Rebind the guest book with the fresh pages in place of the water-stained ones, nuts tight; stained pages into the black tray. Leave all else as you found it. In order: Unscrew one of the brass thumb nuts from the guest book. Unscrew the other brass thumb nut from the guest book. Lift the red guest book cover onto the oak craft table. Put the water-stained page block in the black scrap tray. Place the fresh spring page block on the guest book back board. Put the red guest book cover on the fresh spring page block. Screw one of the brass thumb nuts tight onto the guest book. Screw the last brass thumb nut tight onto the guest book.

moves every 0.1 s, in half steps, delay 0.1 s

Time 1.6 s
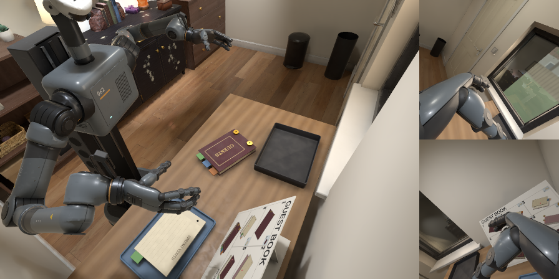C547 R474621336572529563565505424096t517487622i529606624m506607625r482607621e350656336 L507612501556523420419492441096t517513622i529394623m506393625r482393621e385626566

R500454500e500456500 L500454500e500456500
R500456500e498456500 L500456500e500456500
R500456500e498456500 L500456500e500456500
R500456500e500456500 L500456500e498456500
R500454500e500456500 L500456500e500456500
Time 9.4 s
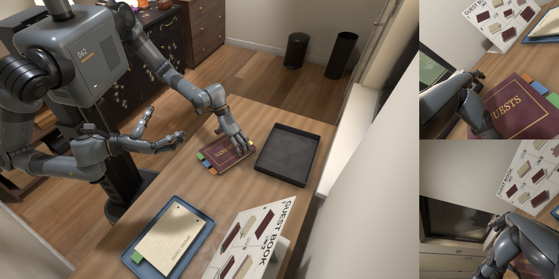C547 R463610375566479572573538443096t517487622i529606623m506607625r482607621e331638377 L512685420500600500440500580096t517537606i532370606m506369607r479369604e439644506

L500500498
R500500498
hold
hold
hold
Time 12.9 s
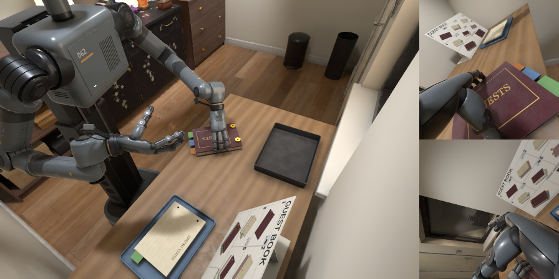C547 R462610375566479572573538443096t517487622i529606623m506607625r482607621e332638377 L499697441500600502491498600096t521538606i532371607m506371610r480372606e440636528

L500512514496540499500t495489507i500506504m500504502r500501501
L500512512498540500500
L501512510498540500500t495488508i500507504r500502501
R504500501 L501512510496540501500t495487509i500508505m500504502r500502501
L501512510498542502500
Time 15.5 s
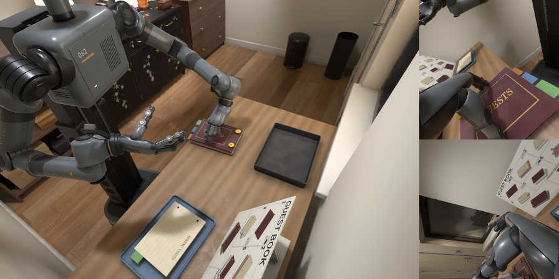C547 R463610375566479572573538443096t517487622i529606623m506607625r482607621e332638377 L499690446500600500553500585096t517515621i529392623m506389623r487458577e455627526

Lr500501494
L506486501502504500500t500491502i499505501m500506500r500500495
L518462501504514501500t500485502i499511501m500511500
L547458497506530501500t500485502i499512501m500512500
L580480489506548501500i499513500m500512500
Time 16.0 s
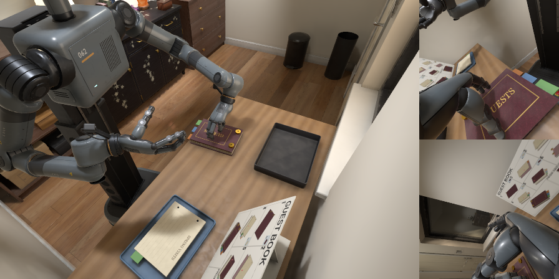C547 R463610375566479572573538443096t517487622i529606623m506607625r482607621e332638377 L502685446500600502559499581087t517505623i528402625m506400625r487460567e457626525

L601496488502558498500i499512500m500512500
L603500501499554496500i499512500m500512500
L581498510497542493500t500498498i499512500m500512500
L541496508499522496500t500493499i499512500m500512500
Lt500490500i499511500m500512500
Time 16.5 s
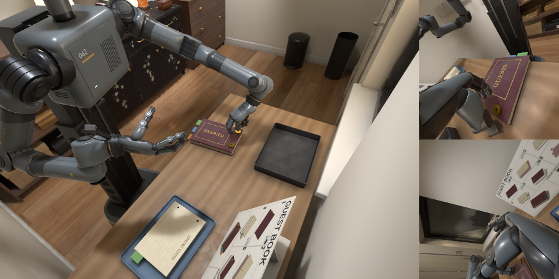C547 R463610375567479572573538443096t517487622i529606623m506607625r482607621e332638377 L525683445501600501588498548060t517496624i527420625m506418625r487460567e474614498

Lt500489500i500505500m500505500
L502502502500500498500t500489500i500503500m500505500
Lt500490500m500502500
L500500500t500494499i500505499m500506499
Lt499500500i500501500m500501500
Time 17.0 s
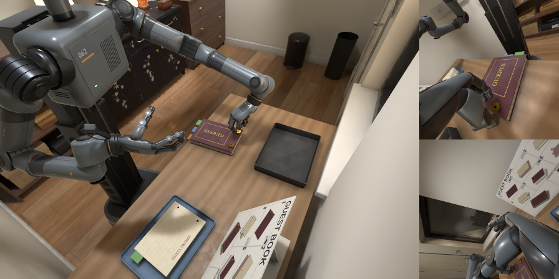C547 R463610375566479572573538443096t517487622i529606623m506607625r482607621e332638377 L526683446502600501588497547035t517480624i526428625m506428625r487460567e475613496

Lt500498500i500501500m500501500
L500506500t500495499i500501500m500501500
L500524500t500496500i500499500m500499500
L500536500t500501500i500497500m500497500
L498532500t500505500i500495500m500495500
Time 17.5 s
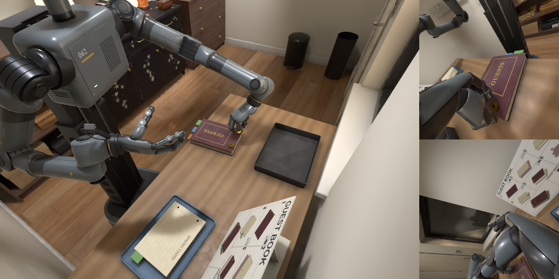C547 R463610375566479572573538443096t517487622i529606623m506607625r482607621e332638377 L525686446502600502588497548029t517476623i526430624m506430624r487460567e475613495

L498520500t500505500
L500510502
hold
Li500498501
hold
L500504502i500497501
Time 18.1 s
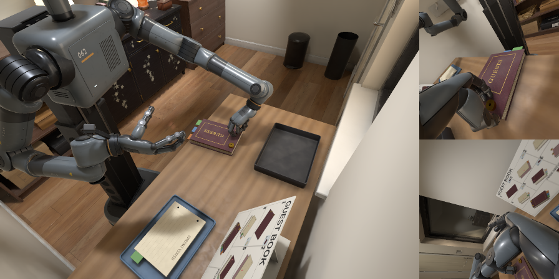C547 R463610375566479572573538443096t517487622i529606623m506607625r482607621e332638377 L525689446502600501588498547038t517481623i526427624m506426624r487460567e474614491

L500498502
L500496502
hold
L500500500t500496500i499505500m500504500
L500502500t500490500i499511499m500510500
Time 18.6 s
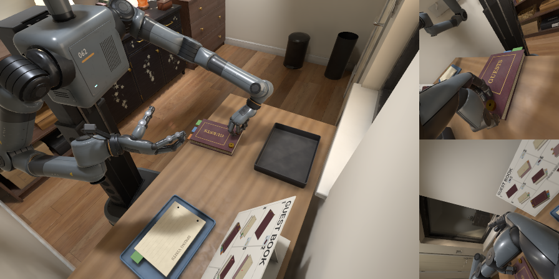C547 R463610375566479572573538443096t517487622i529606623m506607625r482607621e332638377 L525689446502600501588497547039t517481623i526424625m506426624r487460567e474614492

L500504500t500488500i499513499m500512500
Lt500489500i499513500m500512500
Lt500491500i500504500m500499500
Lt500499499i500501499m500502498
Lt502481493i499508496m500510495r500500498
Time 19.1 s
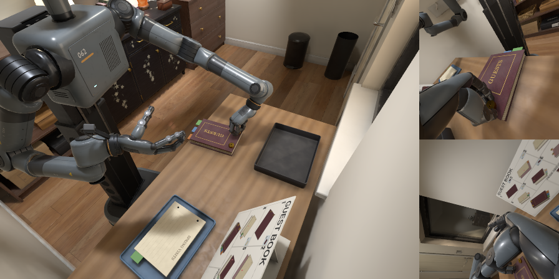C547 R463610375566479572573538443096t517487622i529606623m506607625r482607621e332638377 L525689446502600501588497547018t517470624i525436625m506435625r487460567e474614492

Lt504468484i499517493m500519491r500500497
L500500500500502500500t505464481i498520492m500521490
Lt505464481i498521492m500521490r500500497
L500500500500492500500r500500497
L500498500500474500500t504469485i499518493m500519491
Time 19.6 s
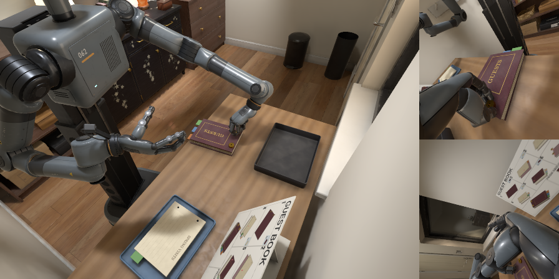C547 R463610375566479572573538443096t517487622i529606623m506607625r482607621e332638377 L525689446502600502587498549014t517467622i525437624m506436624r487459562e474614492

L500498500500460500500t503475489i499514495m500516493r500500497
L500498502500454500500t503476490m500515494
L500498502500450500500t504473488m500516493r500500497
L500498500500444500500t504469486i499516494m500518492r500499497e475520563
L500498500498438500500t505466482i499519492m500520490
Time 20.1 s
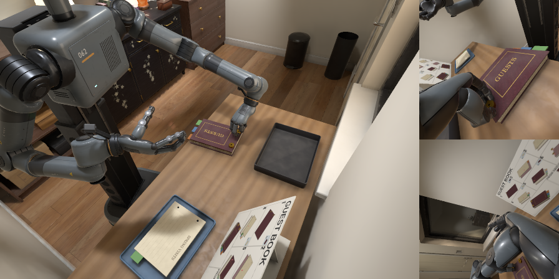C547 R463610375566479572573538443096t517487622i529606623m506607625r482607621e332638377 L525690446501600503563497578014t517467622i525437624m506436624r487459559e470619503

L500496500498436500500t505464481i498520492m500521489
L500496502500432502500t506464481r500499499
L500496500500418502500
L498496500500406502500
L496496499498402502500
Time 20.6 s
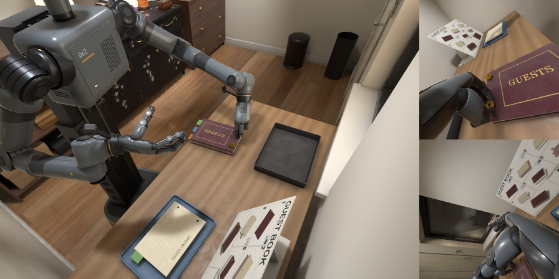C547 R463610375566479572573538443096t517487622i529606623m506607625r482607621e332638377 L525690447499600504491496600014t516467622i525438624m506436624r486458556e457627523

L496496497498402500500
L498496498500402500500e432554494
L499496496500402502500
L501496496500402502500
L500496498500400502500
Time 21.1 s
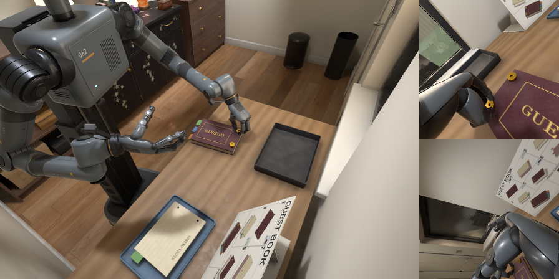C547 R463610375566479572573538443096t517487622i529606623m506607625r482607621e332638377 L525690446497600501421497562014t516467622i525438624m506436624r486458556e443637523

L502498498502400500500
L502500498502400502500
L500500498502402502500e495516412
L499500496503402505500e530496436
L499500496503402505500e554480447
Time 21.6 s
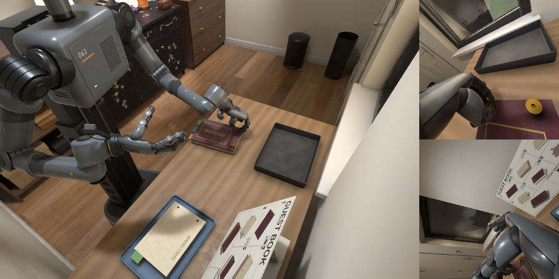C547 R463610375567479572573538443096t517487622i529606623m506607625r482607621e332638377 L525690446497600498403497476014t516467622i525438624m506436624r486458556e434647502

L498500498503400505500e564470447
L500500498501400504500e553470429
L500500498501400504500
L500500498501400504500
L498500498503416505500t508463480i499518492m500520490r500499500
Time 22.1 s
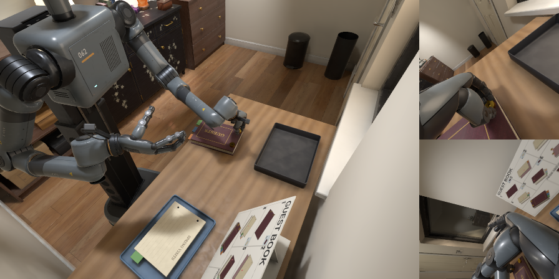C547 R463610375567479572573538443096t517487622i529606623m506607625r482607621e332638377 L526689446500600496461497408014t516468622i525438624m506436623r486458556e446641485

L496500497501456504500
L496500497502486502500
hold
hold
L498500500500502502500t504477491i499512496m500512495
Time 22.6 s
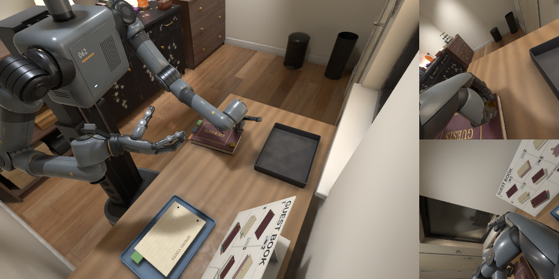C547 R463610375566479572573538443096t517487622i529606623m506607625r482607621e332638377 L526689445500600498489498401014t517467622i525438624m506436623r486457556e450635474

Lt500496499i500502499m500502499
L498498500t500501500i500499500m500499500
L498496500498508500500t499501500i500499500m500499500
L498494500498546500500t500501500i500499500m500499500e485524548
L498494500500588498500t500502500i500498500m500498500
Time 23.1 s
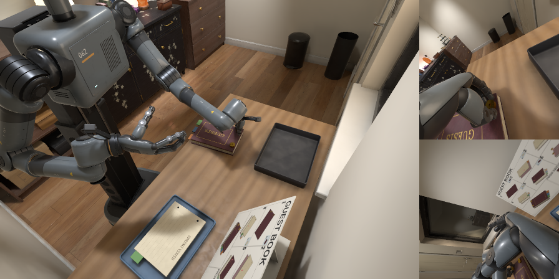C547 R463610375566479572573538443096t517487622i529606623m506607625r482607621e332638377 L525689445499600497483497402019t517470623i525435624m506434624r486457556e449636475

L496496501500608498500t500508500i501494500m500494500r500501503
L496498501500610498500t500509500i501492500m500493500r500502506e475522614
L498498500498610498500t500506500m500496500r500503506
L498500500498610498500t500502501i500499501m500500501r500502506
L498498502498610498500r500501505e498480613
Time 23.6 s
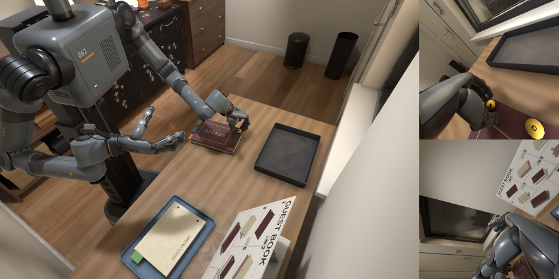C547 R463610375566479572573538443096t517487622i529606623m506607625r482607621e332638377 L525688445497600499408497460034t517478623i526427624m506428624r487459562e444643501

L498498502498610498500m500501500
L500498502498612498500
L500498502496610497500
L502498502496608499500
L502498502498606500500
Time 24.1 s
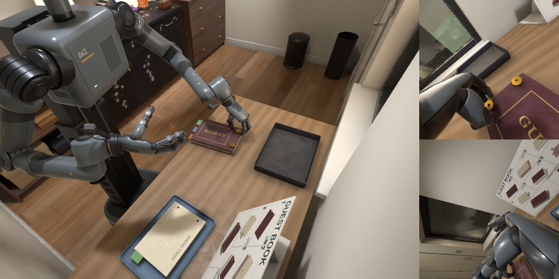C547 R463610375566479572573538443096t517487622i529606623m506607625r482607621e332638377 L524689446498600503418497558033t517478624i526429625m506429624r487460566e447633526

L506498503498598498500
L508496503498592500500
L508496503498592500500
L506496501498596500500
L505496497498602500500
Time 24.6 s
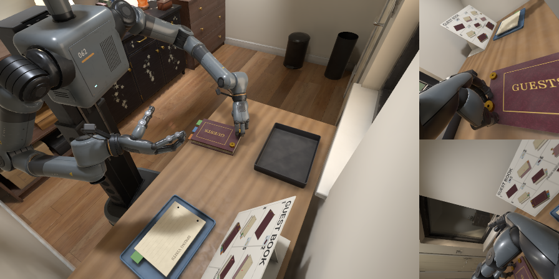C547 R463610375567479572573538443096t517487622i529606623m506607625r482607621e332638377 L525689447501600504495496600032t517478624i526429625m506429624r487460566e463615529

L507494497498606500500
L505496497500610500500
L505498497502612500500
L503498496502594500500
L501498496502552500500
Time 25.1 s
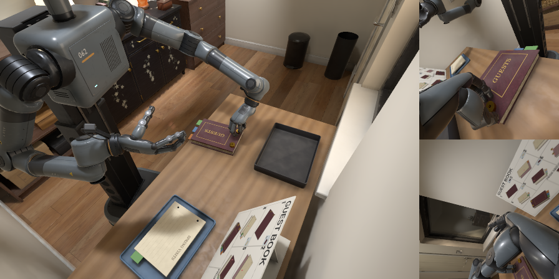C547 R463610375567479572573538443096t517487622i529606623m506607625r482607621e332638377 L525689446503600501581497559032t517478624i526428625m506429624r487460566e475612503

hold
hold
hold
L506500503500500502500t500495500i499506500m500504501
L510502503t500490500i499512500m500509501
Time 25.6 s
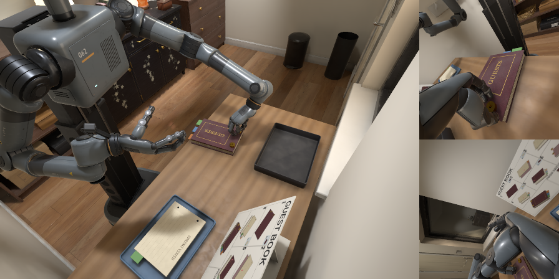C547 R463610375566479572573538443096t517487622i529606623m506607625r482607621e332638377 L525689447503600501588497547032t517478624i526429625m506429624r487460566e476610494

Lt500495499i500504499m500502499
L502500502t501481495i499510497m500509497r500500498
Lt503468487i499517493m500514493r500500497
L502500502t506459479i498523491m500520491
L502500500500498500500t506462480i498523491r500500497
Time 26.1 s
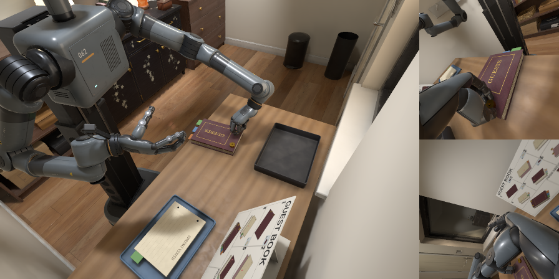C547 R463610375566479572573538443096t517487622i529606623m506607625r482607621e332638377 L526689447502600501588498547015t517467623i525435624m506435624r487460564e477609492

L500498500500490500500t506462480i498524491m500521491r500500497
L500498500500454500500m500521490
L500498500500414500500i498523491r500500497e479520614
L499498504500394502500t506462479
L497498504498390502500
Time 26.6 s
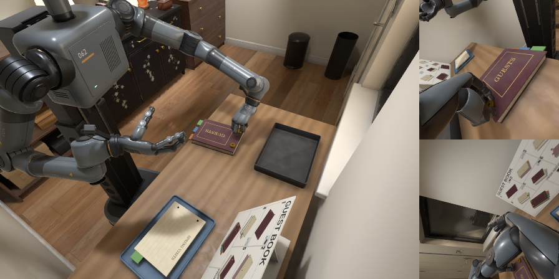C547 R463610375566479572573538443096t517487622i529606623m506607625r482607621e332638377 L527689447501600503552497585014t516467623i525437624m506435624r487460560e473613510

L496498501500394502500t507463480i498521491r500499498
L496498499500398502500
L497498495498402502500t507464481i498520492m500520490r500499498e448522563
L497496495498404502500e432556537
L497496495498402500500
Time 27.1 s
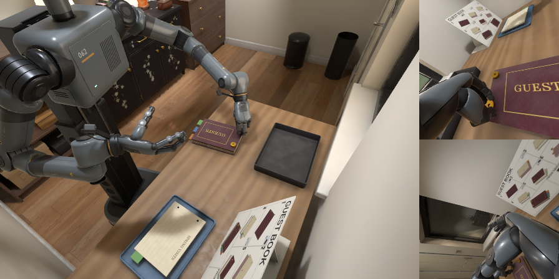C547 R463610375566479572573538443096t517487622i529606623m506607625r482607621e332638377 L526689447499600503471496596014t516467623i525438624m506435624r487459557e463616528

L498496498498398500500t507465482i498519492r500499499e427578489
L501494496498394500500
L501496496500390500500
L503496496502388500500
L503496496502388500500e473548405
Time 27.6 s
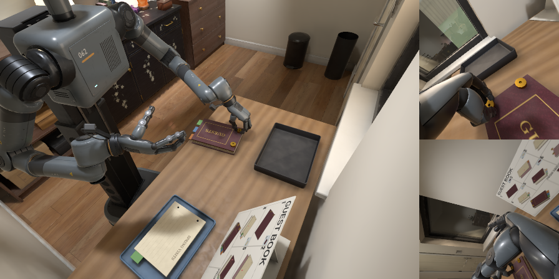C547 R463610375566479572573538443096t517487622i529606623m506607625r482607621e332638377 L526690446497600500405497531014t517467623i525437624m506436624r486458556e445636523

L503496496502388500500t506464481i498520492r500499500
L503496496502388502500e504516389
L501498496502388502500e525496397
L501498496502388502500e542478405
L501498496502388502500
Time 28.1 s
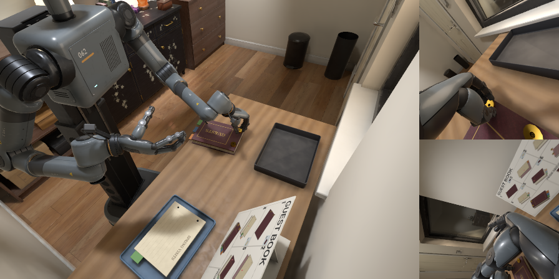C547 R463610375567479572573538443096t517487622i529606623m506607625r482607621e332638377 L526689446498600498424497435014t517467623i525438624m506436623r486457556e443643497

L503500496502388502500
L501500496502404502500t503476491i499512496m500512495
L497500495502448502500t501496499i500502500m500502500
L496498497t500501500i500499500m500499500
Lt500501500i500498500m500499500
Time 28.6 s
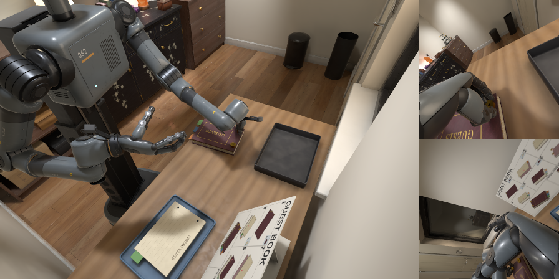C547 R463610375567479572573538443096t517487622i529606623m506607625r482607621e332638377 L527689446500600498489498401016t517468623i525437625m506435624r486457556e451635474

L498496500500518500500t500501500i500498500m500498500e499510522
L498494500500560498500t500501500i500498500m500498500
L498496500500594498500t500508500i501494500m500493500r500501503
L496498501500608498500t500510500m500493500r500502506
L496498501498612498500t500507500m500495501r500503506e479518618
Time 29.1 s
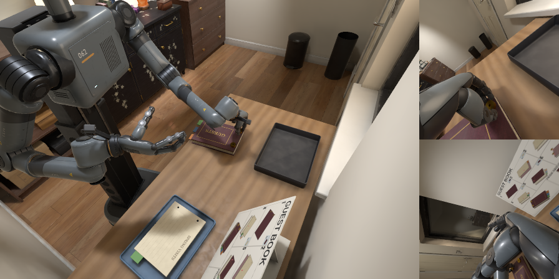C547 R463610375566479572573538443096t517487622i529606623m506607625r482607621e332638377 L526688445499600499435498424030t517475623i526430625m506428624r487458559e446641491

L496498501498612498500m500500501r500502507
L496500499498610498500m500502500
L498500500498610498500t500499500e503474607
L500498502498610498500r500500502
L500498502498612498500
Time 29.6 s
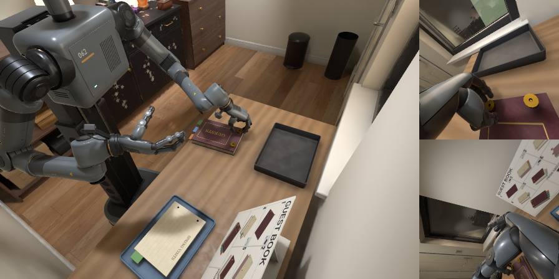C547 R463610375566479572573538443096t517487622i529606623m506607625r482607621e332638377 L526688445498600501400498506033t517478623i526429625m506428624r487460566e445640515

L500498502498610500500
L502498502498604500500
L504496503496600499500
L504498503496594499500
L506496503498588498500
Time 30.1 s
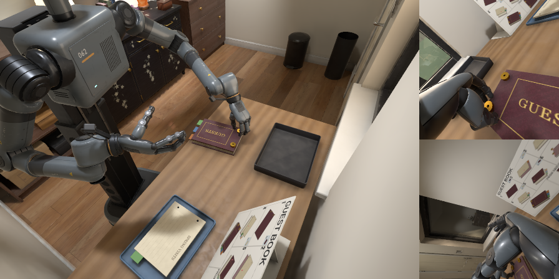C547 R463610375566479572573538443096t517487622i529606623m506607625r482607621e332638377 L525689446499600503449497586032t517477623i526429625m506428624r487460567e456622531

L508496501498588498500
L508496501500592500500
L507494497498598500500
L505496497498604500500
L505498497500610500500
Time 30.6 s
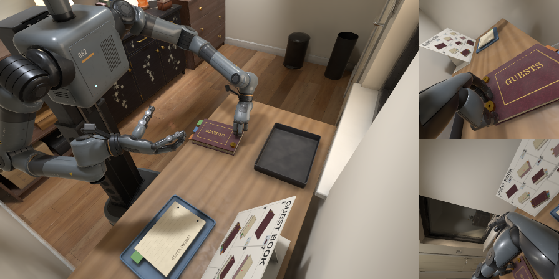C547 R463610375567479572573538443096t517487622i529606623m506607625r482607621e332638377 L526689447502600502533497594032t517477623i526429625m506428624r487460567e469613521

L503500496502612500500
L503498496502594500500
L501496496502552500500
hold
hold
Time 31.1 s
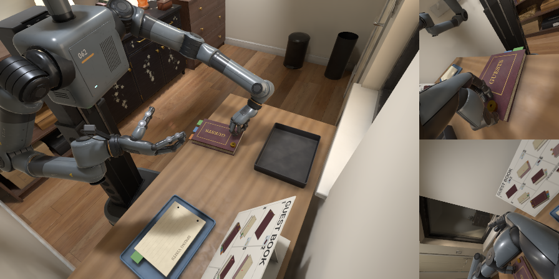C547 R463610374567479572573538443096t517487622i529606623m506607625r482607621e332638377 L526689446502600501588498547032t517477623i526429625m506428624r487460567e477609493

hold
hold
hold
hold
L502500498
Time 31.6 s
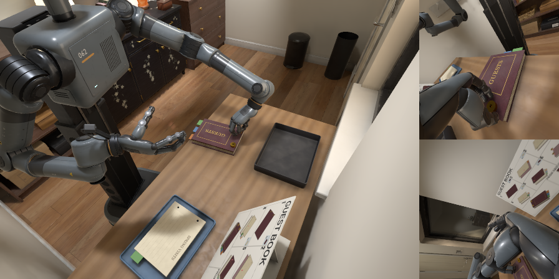C547 R463610375566479572573538443096t517487622i529606623m506607625r482607621e332638377 L526689446502600501588498548032t517477623i526429625m506428624r487460567e477609492

hold
hold
hold
L499500504500502500500t500499500i500502499m500501500
L501502506t500494500i499508499m500507500
L501502506t500489500i499511500m500511500
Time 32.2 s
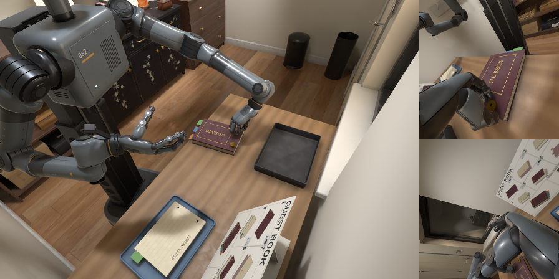C547 R463610375566479572573538443096t517487622i529606623m506607625r482607621e332638377 L527689446502600501588498547032t517477623i526429625m506429624r487460567e477609491

Lt500497500i500501500m500501500
Lt501484495i500506498m500506497r500500498
Lt503470487i499514494m500512493r500500497
Lt505460480i498520492m500519491
L498498498500492500500t505463481r500500497
